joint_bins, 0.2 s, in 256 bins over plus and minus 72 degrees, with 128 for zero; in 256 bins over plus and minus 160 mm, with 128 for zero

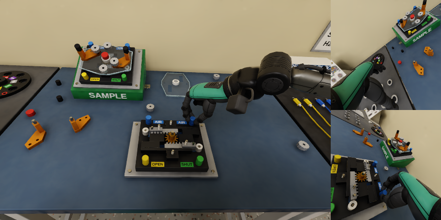R joints 104 84 -93 132 80 -49 16, 454 -202 53, 5 6 -100, 81 58 7, 6, tips 16 36 124, 24 59 125, 5 56 125, -10 43 56, -22 41 51. L joints 56 84 -23 117 82 -76 21, 496 346 154, 0 0 -100, -99 17 0, 96, tips 15 12 123, 21 -106 124, 4 -106 125, -13 -107 122, -28 -104 102. Torso joints 181. Base. Head -16 32. Camera 176 -24 379, 69 -23 -69, -26 -96 6

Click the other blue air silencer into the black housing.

128 127 128 127 129 128 126 0 126 112 135 129 135 130 129 136 132 128 128 128 128 128 128 128 128 128 128 128 128 128 255 128 128 128 128 128 128 128 128 128 128 128 128 128 128 128 128 128 128 128 128 128
